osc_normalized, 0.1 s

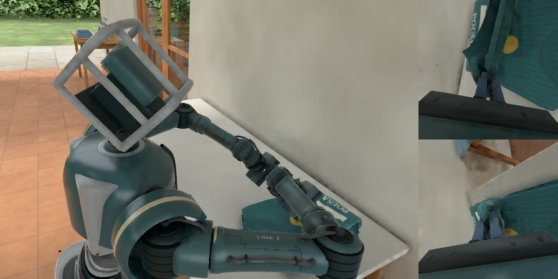R 572 -169 162, 67 -29 -68, -71 1 -70, 8. L 570 27 162, 69 -20 -70, -72 -2 -70, 8. Base. Camera -84 -600 757, 44 78 -45, 88 -47 6

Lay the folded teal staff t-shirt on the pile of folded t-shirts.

[-0.006, 0.001, -0.009, 0.000, 0.006, 0.000, 0.91, -0.006, 0.001, -0.006, 0.000, 0.000, 0.000, 0.90, 0.000, 0.000, 0.000]
